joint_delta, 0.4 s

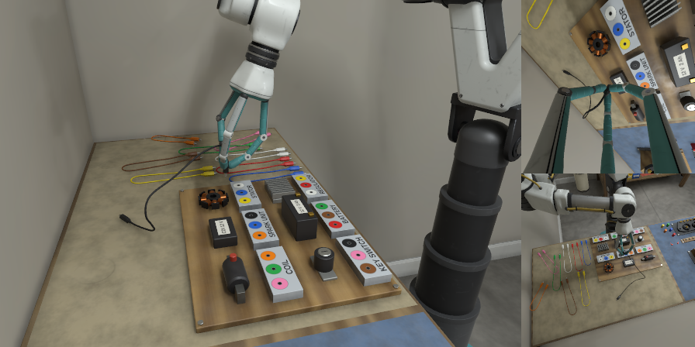R joints 86 66 -94 124 -115 80 140, 462 -260 144, 32 -9 -94, -16 97 -15, 6, tips 0 -10 200, 7 4 198, -9 4 200. Torso joints 465. Base. Camera 785 384 474, -48 -76 -44, -85 53 0

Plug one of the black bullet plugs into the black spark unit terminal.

R442461457529409476594498t499514495i486489494m519488491 T501 B500500500
